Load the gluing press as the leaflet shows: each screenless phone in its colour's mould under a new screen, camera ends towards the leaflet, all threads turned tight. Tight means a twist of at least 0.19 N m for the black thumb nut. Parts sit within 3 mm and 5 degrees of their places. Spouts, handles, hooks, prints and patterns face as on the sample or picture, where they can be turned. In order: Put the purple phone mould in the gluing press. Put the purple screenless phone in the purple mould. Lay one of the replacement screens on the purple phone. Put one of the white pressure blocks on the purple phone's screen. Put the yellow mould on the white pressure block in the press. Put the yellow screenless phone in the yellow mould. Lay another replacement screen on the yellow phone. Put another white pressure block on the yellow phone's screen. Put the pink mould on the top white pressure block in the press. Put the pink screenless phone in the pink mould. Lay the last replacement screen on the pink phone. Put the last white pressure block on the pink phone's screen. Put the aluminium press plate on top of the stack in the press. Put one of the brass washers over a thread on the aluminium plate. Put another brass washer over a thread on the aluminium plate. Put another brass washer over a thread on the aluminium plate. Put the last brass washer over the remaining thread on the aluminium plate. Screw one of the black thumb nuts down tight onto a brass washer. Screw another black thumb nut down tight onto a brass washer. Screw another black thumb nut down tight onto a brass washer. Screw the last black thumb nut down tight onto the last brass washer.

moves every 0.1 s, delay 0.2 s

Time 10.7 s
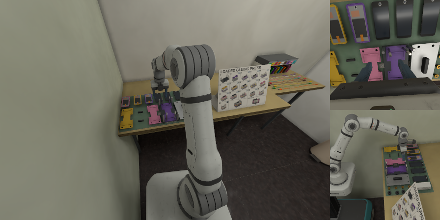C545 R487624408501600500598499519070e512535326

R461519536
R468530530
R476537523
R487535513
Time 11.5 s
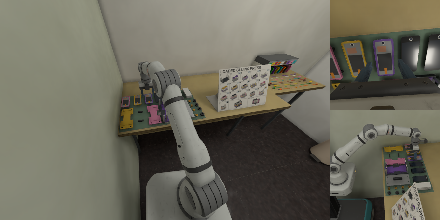C545 R466642428501600500598499519070e499559345

hold
R500500500
R500504500
R500510500
R500513501
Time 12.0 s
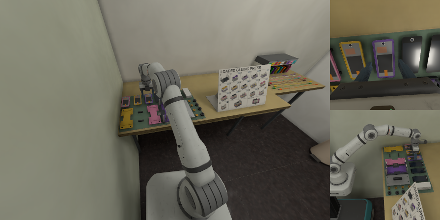C545 R466643428501600500598499519070e500559345

R500512501
R500507500
hold
hold
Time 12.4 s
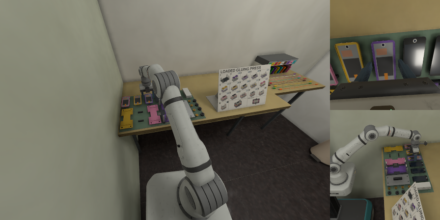C545 R466647428501600500598499519070e499560346

hold
R500500500
R500500500500500500483
hold
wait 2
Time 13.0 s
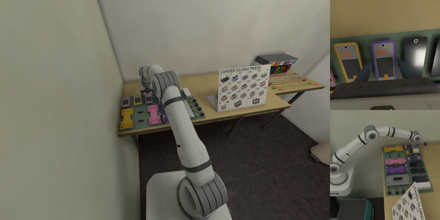C545 R466647428501600500598499519064e499560346

R500498500
R500491499
R501481498500500500494
R505468495
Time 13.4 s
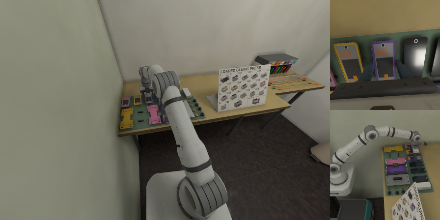C545 R466647428501600500598499519058e499560345

R511460490
R519458483
R527463475
R533472469
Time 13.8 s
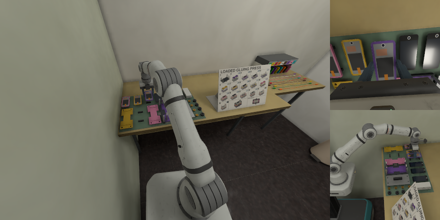C545 R469634426501600500598499519058e503551340

R537482464
R539491463
R540496462
R540499462
